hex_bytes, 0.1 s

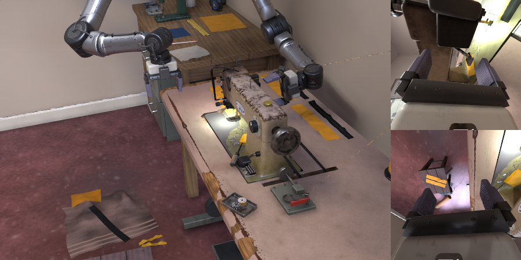R -153 673 1467, 0 100 0, 96 0 28, 94. L 218 752 1558, -95 17 -27, 17 98 5, 94. Base. Camera 1628, -3 50 87, 100 7 0

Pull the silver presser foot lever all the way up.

80080080080080080000080079A7DA800800800000800800800
